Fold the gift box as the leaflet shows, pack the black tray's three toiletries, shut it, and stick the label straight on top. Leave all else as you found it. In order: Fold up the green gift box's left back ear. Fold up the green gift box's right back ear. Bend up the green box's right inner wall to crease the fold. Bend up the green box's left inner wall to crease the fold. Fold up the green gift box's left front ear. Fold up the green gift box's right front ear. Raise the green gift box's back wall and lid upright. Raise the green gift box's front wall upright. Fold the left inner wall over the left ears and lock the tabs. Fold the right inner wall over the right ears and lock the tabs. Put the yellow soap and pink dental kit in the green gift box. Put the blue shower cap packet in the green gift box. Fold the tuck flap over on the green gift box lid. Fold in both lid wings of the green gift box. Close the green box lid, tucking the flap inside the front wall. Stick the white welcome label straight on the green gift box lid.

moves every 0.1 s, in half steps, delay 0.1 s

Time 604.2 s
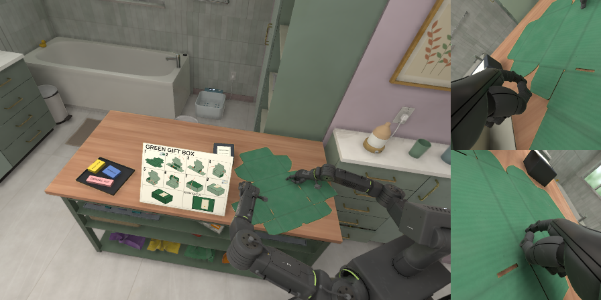C544 R618767466491599506417490555000t527565580i525595601m505534554r492531550l481532546e711728423 L544752432496600507492506401000t527434579i524408602m505466554r492468549l482469546e530690336

R519506512 L504532510
R525504518i498494502 L504538513
R528502518i497494503 L505540511
R526502516i496493503e508490500 L507534510e508510520
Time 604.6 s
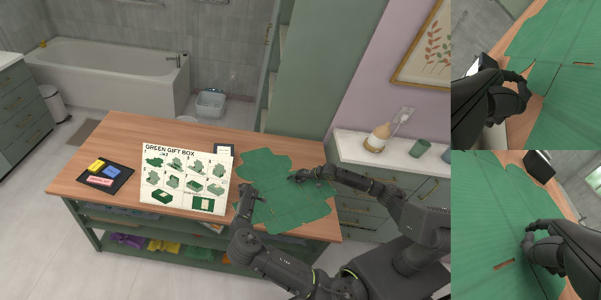C544 R621767469492599506417490554000t527565580i527596600m505534554r492531550l481532546e712727423 L544758434496600506492506401000t527434579i524408602m505466554r492468549l482469546e530692338

R519502512i496492503 L505522506
L503510503
Ri496494502
R504504499i496494502
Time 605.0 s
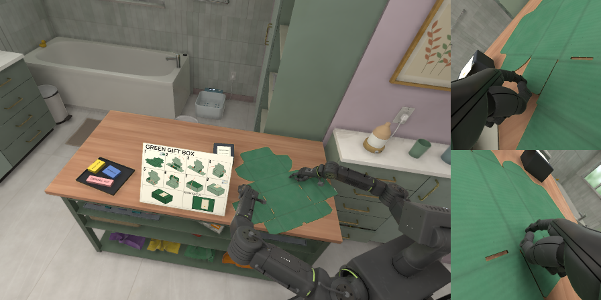C544 R623767471492600506417490554000t527565580i525594600m505534554r492531550l481532546e714726423 L545763435496600506492506401000t527434579i524408602m505466554r492468549l482469546e531694341

Ri496494503 L501498499
hold
Ri497493503
R503500500i497491503 L496500484
R503494500 L489502461501500501500
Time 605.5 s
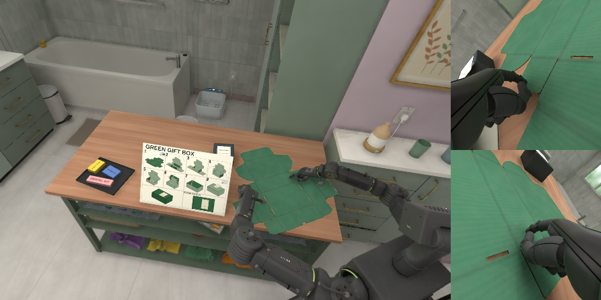C544 R623767470492600506417490554000t527565580i524595601m505534554r492531550l481532546e714726423 L545763435496600507492506401000t527434579i524408602m505466554r492468549l482469546e531694341

R503488497i498491503 L487510451e480516455
R503486497 L493518457e483524461
R503488497i500495502 L504520475
R501492499i501501500 L510516490
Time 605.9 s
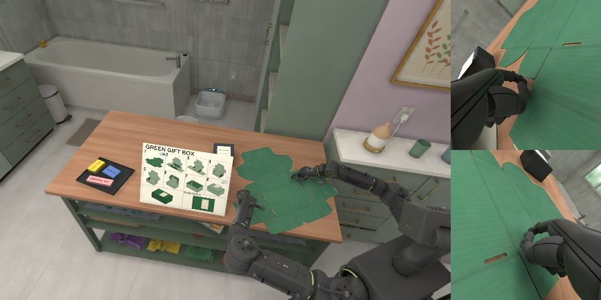C544 R624765471493600505417491555000t527565580i522586604m505534554r492531550l481532546e714725423 L543765428496600507492507401000t527435579i524408602m505466554r492468549l482469546e528696334

Ri502506498 L517508503
L521504508
Ri502505498 L522502509
L524500511
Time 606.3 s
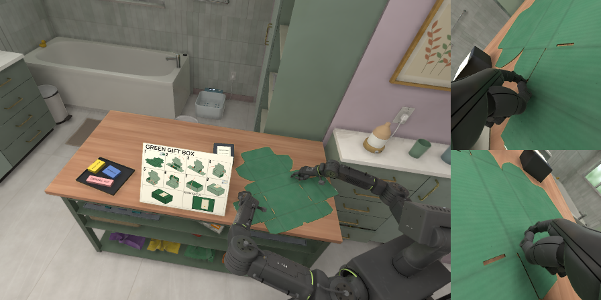C544 R624764470493600505417491555000t527565580i523591602m505534554r492531550l481532546e714725423 L545766429496600507492507401000t527435579i524407602m505466554r492468549l482469546e528697334

L522500512
L518500511
L508498509
L496494507
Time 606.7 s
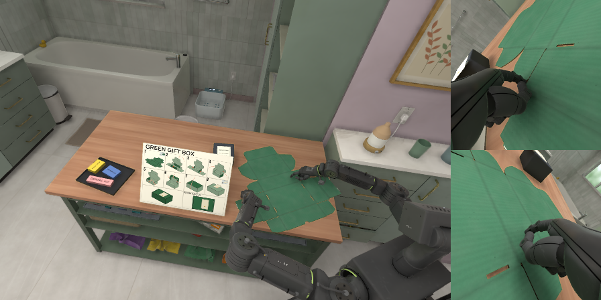C544 R624764471493600505417491555000t527565580i524592602m505534554r492531550l481532546e714725423 L548766431496600507492507401000t527435579i523408602m505466554r492468549l482469546e529697337

L484490515
L478486526i501500500
L481488526
R501498499 Li499500500
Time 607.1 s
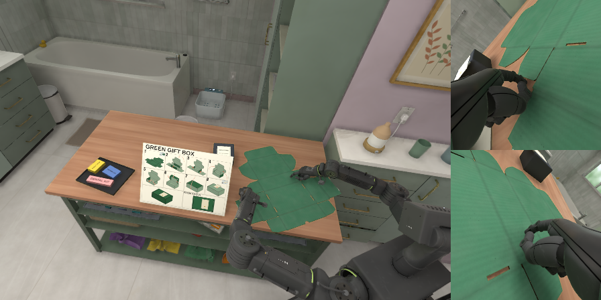C544 R624764471493600505417491555000t527565580i524592602m505534554r492531550l481532546e714725423 L545765434496600507492507401000t527435579i525408602m505466554r492468549l482469546e530697339

Li499500500
L501498499
hold
hold
R502506496500502500500 L500500500500502500500
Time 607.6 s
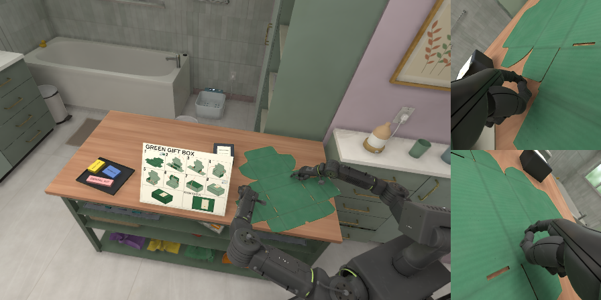C544 R624764471493600505417491555000t527565580i524592602m505534554r492531550l481532546e714725423 L545764436496600507492507401000t527435579i524408602m505466554r492468549l482469546e531697340

R500516492 L499502499
R499524490500504500500 L499502499500504500500
R499526490 L499502499
R500524492500504500500 L500506500
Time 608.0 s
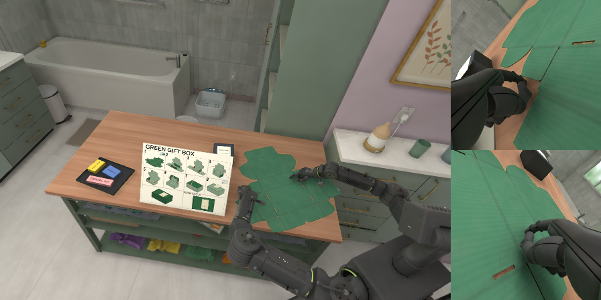C544 R623766470492600506418491556000t527565580i524593601m505534554r492531550l481532546e714726423 L544765436496600507490507401000t527435579i524408602m505466554r492468549l482469546e531698340

L501512501500502500500
R499518499497500497500 L504514504
R499516499i501494503 L510510505
L514504506e507494513
